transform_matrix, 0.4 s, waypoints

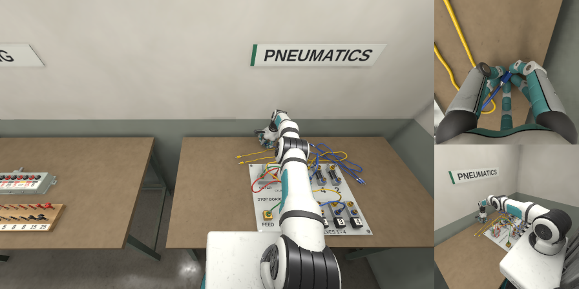R 788 -132 17, 7 10 -99, 63 -77 -3, 19, tips 0 -16 147, 21 -7 148, 10 14 147, -11 16 147, -18 -7 147. Base. Camera 19 186 933, 64 0 -77, 0 -100 0
matrix: 0.771 0.633 0.067 0.788 0.627 -0.773 0.097 -0.132 0.114 -0.033 -0.993 0.017; gripper: 0.019; thumb: 0.000 -0.016 0.147; index: 0.021 -0.007 0.148; middle: 0.010 0.014 0.147; ring: -0.011 0.016 0.147; little: -0.018 -0.007 0.147
base: 0.000 0.000 0.000

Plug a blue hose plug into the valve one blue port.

matrix: 0.774 0.630 0.067 0.788 0.623 -0.776 0.097 -0.131 0.113 -0.034 -0.993 0.013; gripper: 0.001; thumb: 0.000 -0.013 0.146; index: 0.018 -0.006 0.146; middle: 0.007 0.009 0.145; ring: -0.010 0.014 0.145; little: -0.017 -0.006 0.145
